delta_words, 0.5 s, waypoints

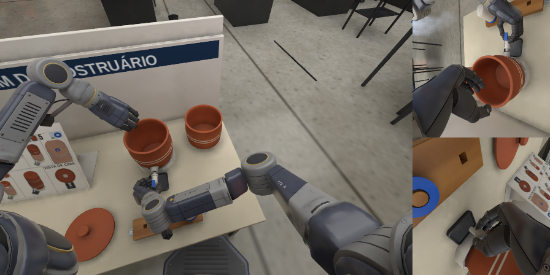R -204 669 242, 13 61 78, -94 33 -10, 16, tips 15 31 124, 21 60 125, 3 63 125, -13 56 122, -27 58 109. L -290 455 393, -11 86 50, -85 -35 40, 36, tips 15 -21 124, 21 -72 125, 4 -72 125, -13 -73 122, -27 -75 109. Base. Head 0 54. Camera 737, 0 81 58, 100 0 0

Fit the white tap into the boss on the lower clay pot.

R away 4 ccw 1 close 15t500512497i500494497m501493497r500501500l500501500 L left 1 tipaway 0 close 1t500500500i500500500r500501500l500500500 B500500500
